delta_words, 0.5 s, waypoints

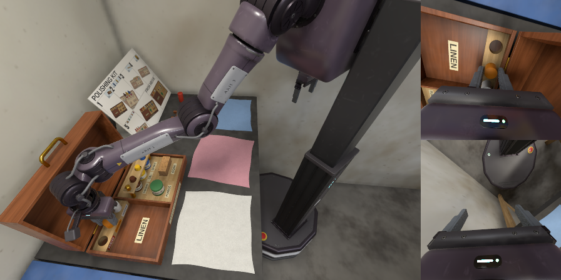R 398 575 786, 0 100 0, -80 0 -60, 110. L -358 631 243, 0 100 0, -100 0 0, 33. Base. Camera 1508, -4 74 67, 100 5 0

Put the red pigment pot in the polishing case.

R left 1 L up 22 away 1 tipaway 0 open 5 B500500500
